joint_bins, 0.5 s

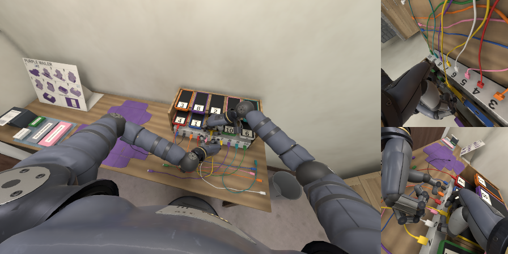R joints 47 22 -58 81 80 -68 -46, 503 -2 107, -8 5 -100, 2 100 5, 13, tips 17 27 106, 18 67 108, 6 43 74, -10 40 66, -22 39 60. L joints 55 27 -108 115 -20 -65 -8, 463 -2 115, 96 13 -27, -1 91 42, 29, tips 16 -17 107, 16 -78 107, 7 -43 74, -10 -40 66, -21 -39 59. Torso joints 790. Base. Head 14 55. Camera 120 17 691, 56 14 -82, 24 -97 0

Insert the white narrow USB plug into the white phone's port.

132 141 134 149 134 117 139 35 128 128 128 128 128 128 128 128 128 128 128 128 128 128 128 128 129 128 129 127 128 128 77 128 128 128 128 128 128 128 128 128 128 128 128 128 128 128 128 128 128 128 128 128
